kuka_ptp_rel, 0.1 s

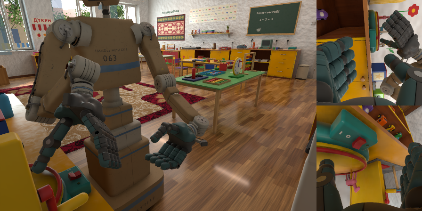R joints 19 29 117 0 -102 -36, 570 -433 820, 51 -42 -75, 71 70 9, 156, tips 0 -96 181, 43 93 184, 14 93 184, -14 93 184, -43 93 184. L joints 42 -4 34 95 -77 67, 571 -153 723, 0 -100 -1, -4 -1 100, 67, tips 0 48 180, 43 -44 184, 14 -44 184, -14 -44 184, -43 -44 184. Torso joints 392. Camera 1003 -554 1107, -68 65 -34, 69 72 -2

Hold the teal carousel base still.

R: PTP_REL {A1 -0.22, A2 -0.51, A3 -0.54, A4 -0.45, A5 0.57, A6 -0.07}
L: PTP_REL {A1 0.03, A2 0.00, A3 -0.06, A4 0.01, A5 0.00, A6 -0.03}
L: GRIP(66.5)
